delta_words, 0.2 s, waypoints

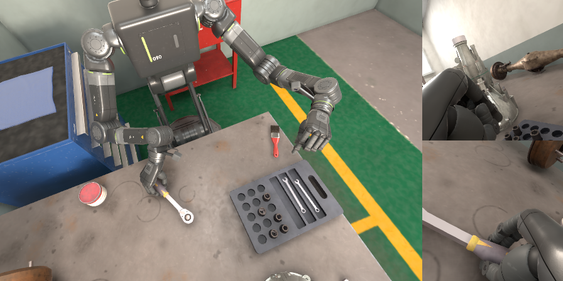R -247 756 232, 15 96 -24, -64 -9 -76, 3, tips 18 37 122, 22 59 125, 5 52 123, -10 44 55, -22 42 51. L 216 571 288, -47 69 -56, 16 68 71, 0, tips 21 -44 81, 17 -48 124, 6 -43 74, -10 -41 66, -23 -38 60. Camera 773, -6 86 51, 100 7 0

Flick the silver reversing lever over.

R down 1 away 1 tipaway 0 close 3t505529486i498479491m500493496r500500500l500500500 L right 0t500500500i500500500m500500500r500500501l500500500
